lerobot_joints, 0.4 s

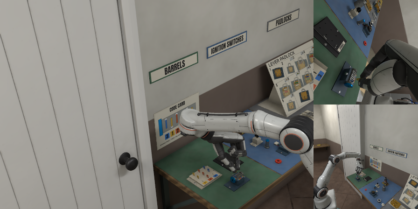R joints -28 30 75 -88 145 41, 528 135 87, -46 -10 -88, 14 -99 4, 0, tips 21 55 176, 23 74 178, 9 63 95, -14 59 84, -30 57 76. Torso joints 338. Base. Camera -526 939 1144, 79 -36 -49, -45 -89 -8
{"j1.pos": -27.7, "j2.pos": 30.3, "j3.pos": 74.8, "j4.pos": -87.8, "j5.pos": 145.4, "j6.pos": 41.0, "grip.pos": 0, "thumb_x.pos": 21.3, "thumb_y.pos": 55.4, "thumb_z.pos": 176.3, "index_x.pos": 23.4, "index_y.pos": 74.4, "index_z.pos": 178.2, "middle_x.pos": 9.0, "middle_y.pos": 62.5, "middle_z.pos": 94.6, "ring_x.pos": -13.8, "ring_y.pos": 59.4, "ring_z.pos": 84.0, "little_x.pos": -30.2, "little_y.pos": 57.3, "little_z.pos": 76.1, "t1.pos": 337.8, "forward.pos": 0.0, "left.pos": 0.0, "turn_left.pos": 0.0}

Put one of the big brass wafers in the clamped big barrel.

{"j1.pos": -27.7, "j2.pos": 30.4, "j3.pos": 75.5, "j4.pos": -86.5, "j5.pos": 143.8, "j6.pos": 42.4, "grip.pos": 0, "thumb_x.pos": 22.1, "thumb_y.pos": 59.4, "thumb_z.pos": 175.0, "index_x.pos": 23.6, "index_y.pos": 71.1, "index_z.pos": 177.1, "middle_x.pos": 9.0, "middle_y.pos": 62.5, "middle_z.pos": 95.9, "ring_x.pos": -14.0, "ring_y.pos": 58.4, "ring_z.pos": 85.1, "little_x.pos": -30.2, "little_y.pos": 57.3, "little_z.pos": 77.1, "t1.pos": 337.7, "forward.pos": 0.1, "left.pos": -0.1, "turn_left.pos": 0.0}
